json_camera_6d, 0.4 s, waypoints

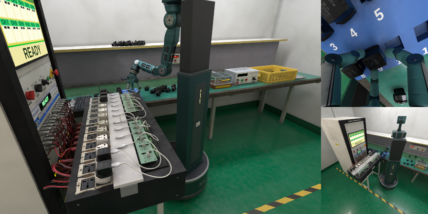R -228 -122 1465, 4 93 36, 69 -28 66, 48, tips 0 -31 153, 28 16 152, -28 16 152. Base. Camera 540, -2 -91 -41
{"arm": {"position": [-0.228, -0.122, 1.465], "rotation": [-0.719, -0.220, 0.660, 0.694, -0.282, 0.662], "gripper": 0.048, "thumb": [0.000, -0.031, 0.153], "index": [0.028, 0.016, 0.152], "middle": [-0.028, 0.016, 0.152]}, "base": [0.000, 0.000, 0.000]}

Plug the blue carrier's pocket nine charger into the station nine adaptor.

{"arm": {"position": [-0.228, -0.122, 1.465], "rotation": [-0.719, -0.220, 0.660, 0.694, -0.282, 0.662], "gripper": 0.040, "thumb": [0.000, -0.028, 0.152], "index": [0.023, 0.013, 0.152], "middle": [-0.026, 0.015, 0.152]}, "base": [0.000, 0.000, 0.000]}
